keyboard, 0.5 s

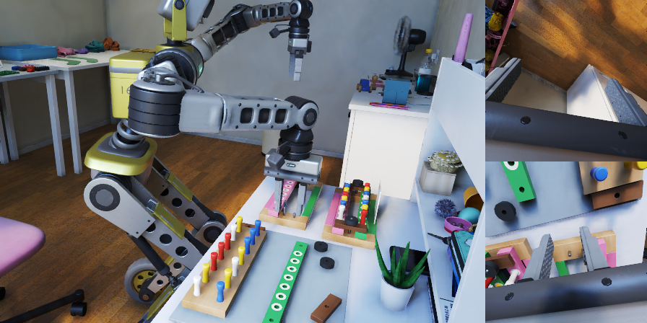R 121 381 751, 0 100 0, -94 0 33, 35. L 186 175 1342, 0 100 0, -2 0 100, 110. Base. Camera 448, 2 35 94, 100 -5 0

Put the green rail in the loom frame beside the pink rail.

R> a11 r3 s120
